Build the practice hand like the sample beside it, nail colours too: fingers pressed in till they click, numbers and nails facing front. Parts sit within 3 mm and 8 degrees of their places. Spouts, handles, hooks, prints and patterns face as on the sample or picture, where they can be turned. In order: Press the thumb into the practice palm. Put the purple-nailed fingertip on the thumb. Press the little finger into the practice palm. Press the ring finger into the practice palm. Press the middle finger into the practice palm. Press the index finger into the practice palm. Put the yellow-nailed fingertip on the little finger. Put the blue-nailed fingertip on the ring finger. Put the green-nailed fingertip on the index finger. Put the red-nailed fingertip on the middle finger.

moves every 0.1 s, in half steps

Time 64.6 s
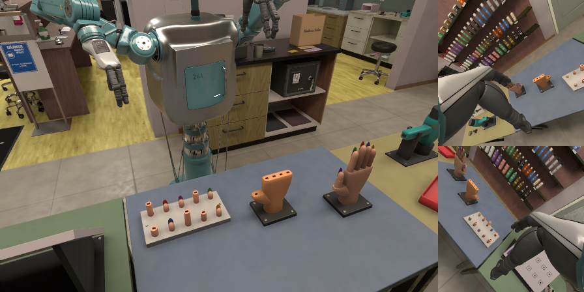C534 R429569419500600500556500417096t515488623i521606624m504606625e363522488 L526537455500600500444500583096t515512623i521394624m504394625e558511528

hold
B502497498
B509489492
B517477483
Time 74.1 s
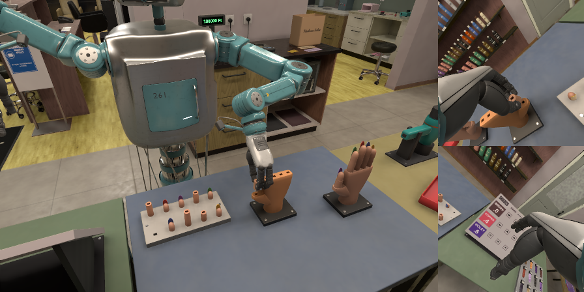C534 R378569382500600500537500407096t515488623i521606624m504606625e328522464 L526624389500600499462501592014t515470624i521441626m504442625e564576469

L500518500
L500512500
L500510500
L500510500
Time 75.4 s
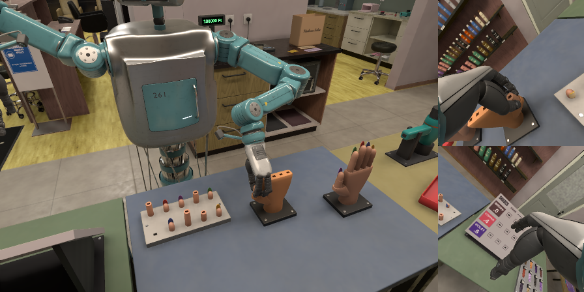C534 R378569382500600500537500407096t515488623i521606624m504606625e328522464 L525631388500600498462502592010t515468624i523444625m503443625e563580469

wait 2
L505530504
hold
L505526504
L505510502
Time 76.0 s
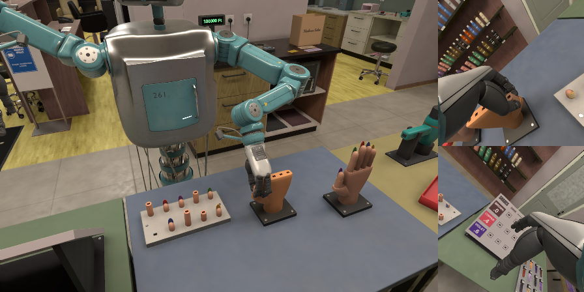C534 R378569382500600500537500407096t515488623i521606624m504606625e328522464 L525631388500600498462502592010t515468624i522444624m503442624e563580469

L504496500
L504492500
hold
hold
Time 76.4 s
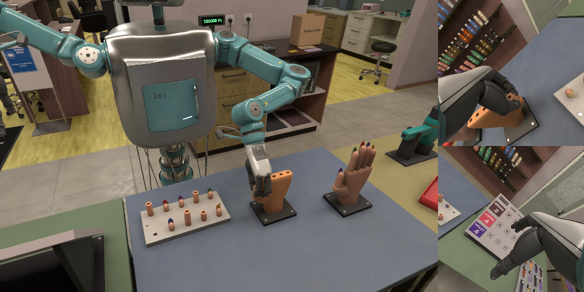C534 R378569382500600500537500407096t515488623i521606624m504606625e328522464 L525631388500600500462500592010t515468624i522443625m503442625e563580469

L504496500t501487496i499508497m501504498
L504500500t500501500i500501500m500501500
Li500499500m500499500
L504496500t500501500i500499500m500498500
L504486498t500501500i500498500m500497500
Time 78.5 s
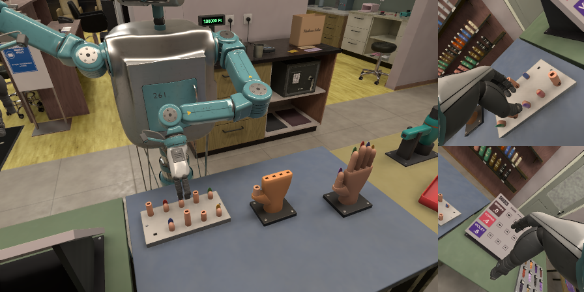C534 R378569382500600500537500407096t515488623i521606624m504606625e328522464 L469639395501600500463501593029t515475624i521432625m504432625e528587447

L496568502e493526508
L500550500
L500532500
L500516500
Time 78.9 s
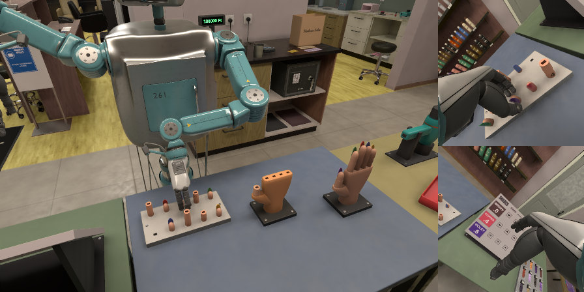C534 R378569382500600500537500407096t515488623i521606624m504606625e328522464 L469649395500600499463501593029t515475624i521432625m504432625e527591448

hold
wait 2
Lt500495500i500505500m501505500
hold
Lt500495500i500505500m500505500
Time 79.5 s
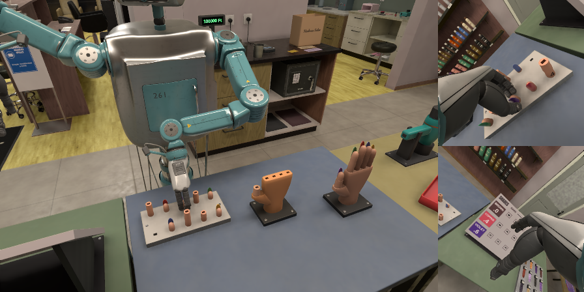C534 R378569382500600500537500407096t515488623i521606624m504606625e328522464 L469649395500600499463501593022t515472624i521435625m504435625e527592448

Lt500496500i500505500m500505500
Lt500496500i500505500m500505500
Lt500496500i500505500m500505500
Lt500501500i500501500m500505500
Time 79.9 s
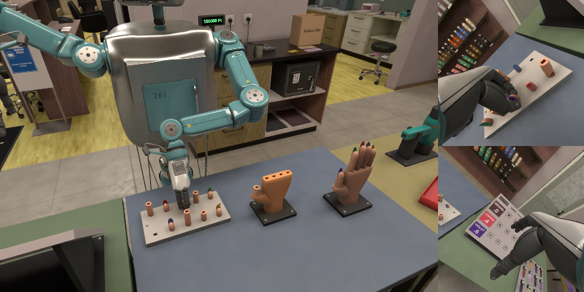C534 R378569382500600500537500407096t515488623i521606624m504606625e328522464 L469649395500600499463501593013t515469625i521440626m504441625e527592448

Lm500505500
Lt500496499i500503499m500500499
Lt500491498i500505499m500500499
L500492500t500492498i500504499m500499499
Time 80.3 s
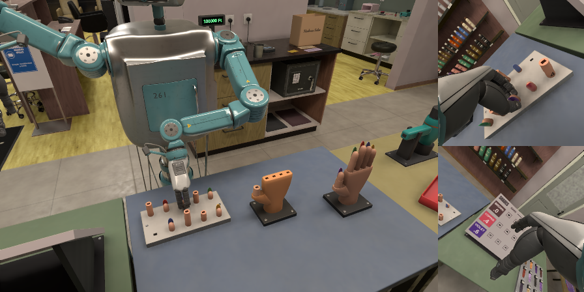C534 R378569382500600500537500407096t515488623i521606624m504606625e328522464 L469649395500600499463501593012t515469625i521441626m504443625e527592448

L500478500t501494499m500501500
L506456499
L517434498m500502499
L538424495e540458498
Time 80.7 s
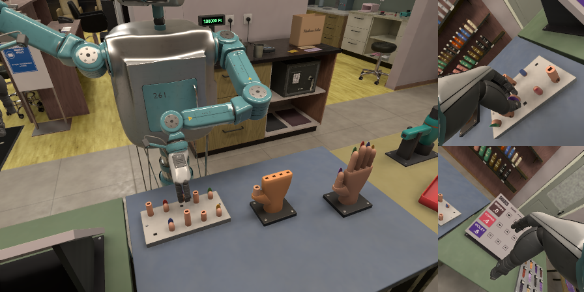C534 R378569382500600500537500407096t515488623i521606624m504606625e328522464 L471640395500600499463501593012t515468625i521441626m504442625e529588447

L566426491e559454508
L587438489i499505499e573460521
L600452486503498501500e576466531
L604464486e573472537
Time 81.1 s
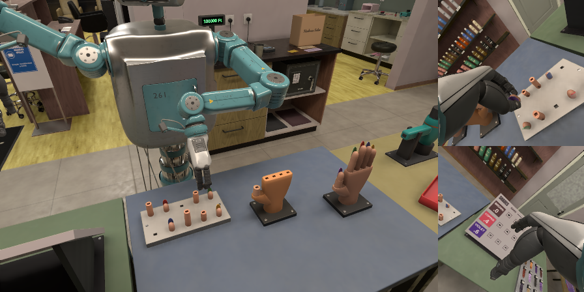C534 R378569382500600500537500407096t515488623i521606624m504606625e328522464 L488627393500600500463500593012t515468625i521441626m504443625e544579451

L604466486t501493498i500505498e569476542
L604468486e564476545
L604470486e557476546
L596472488500498500500e548478542
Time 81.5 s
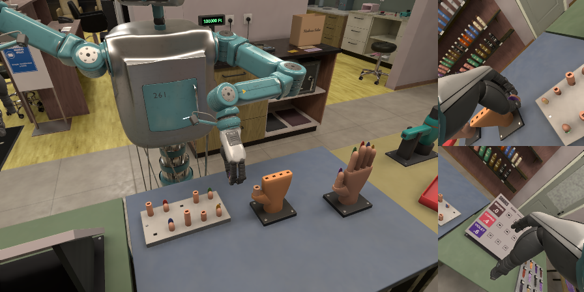C534 R378569382500600500537500407096t515488623i521606624m504606625e328522464 L510620390500600500462500593011t515468625i521441626m504443625e557574461

L581476490i499506498
L560486492
L542494493
L525500495
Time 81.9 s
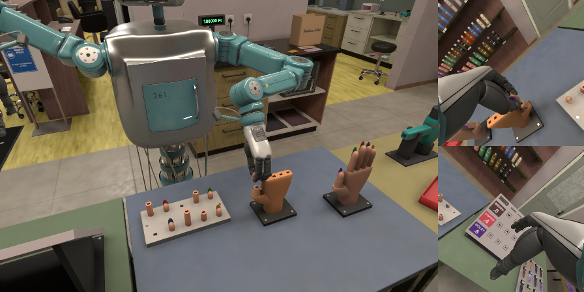C534 R378569382500600500537500407096t515488623i521606624m504606625e328522464 L524616388499600500462500592011t515468625i521441626m504443625e563572467

L511500499
hold
hold
hold
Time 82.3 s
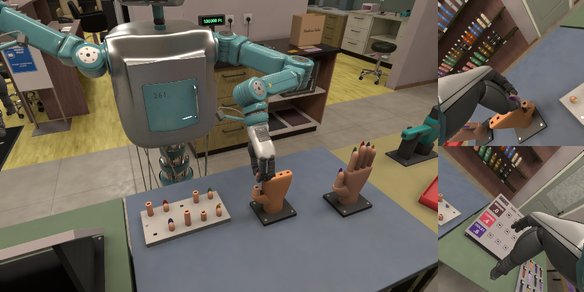C534 R378569382500600500537500407096t515488623i521606624m504606625e328522464 L526616388500600500462500592011t515468625i521441626m504443625e564572468

L497514499
L497524499
L498524501
L498516501
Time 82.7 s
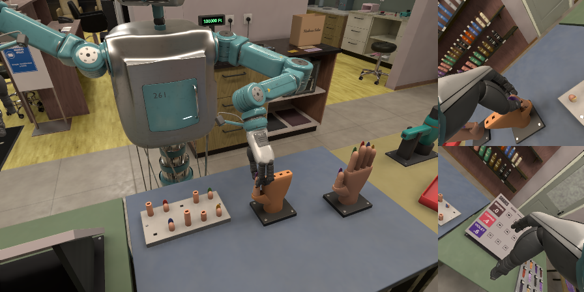C534 R378569382500600500537500407096t515488623i521606624m504606625e328522464 L525620388500600500462500592011t515468625i521441626m504443625e563573468

L500510500
L500508500
L500506500
L500506500
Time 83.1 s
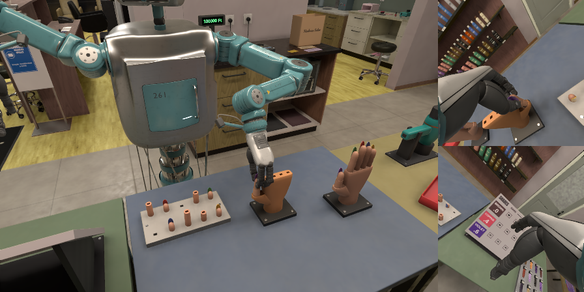C534 R378569382500600500537500407096t515488623i521606624m504606625e328522464 L525621388500600500462500592011t515468625i521441626m504443625e563574468

hold
hold
L501512502t500491498i500507498
L500520504t501485495i500511496m500503499
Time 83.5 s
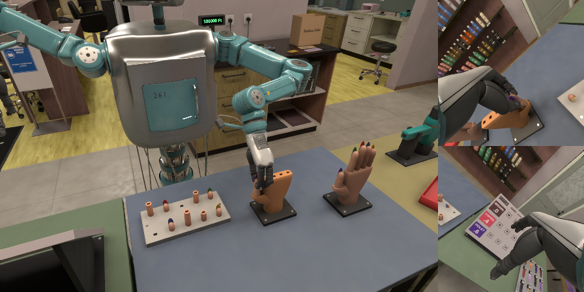C534 R378569382500600500537500407096t515488623i521606624m504606625e328522464 L525622388500600500462500592011t515468624i521441626m504443625e563575468

L500522504t502480493i499514494m500505498
L502520504t502480493
L502520504
L504520503
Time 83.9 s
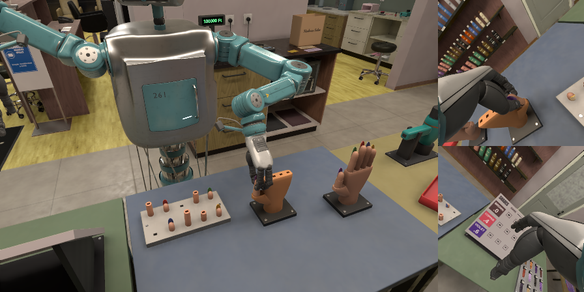C534 R378569382500600500537500407096t515488623i521606624m504606625e328522464 L525624389500600499462500592009t515467624i521442625m504443625e563576468

hold
hold
hold
L503508501t501490497i500507498m500503499
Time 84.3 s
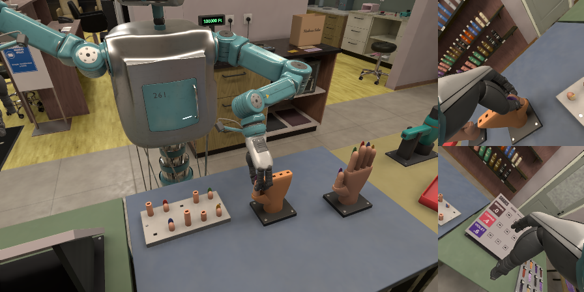C534 R378569382500600500537500407096t515488623i521606624m504606625e328522464 L525625389500600499462500592009t515467624i521442625m504443625e563576468

L503502501t500499500i500500501m500501500
L503500501t500501500i500499500m500499500
L503498501t500501500i500499500m500498500
L503486501t500502500i500498499m500497500
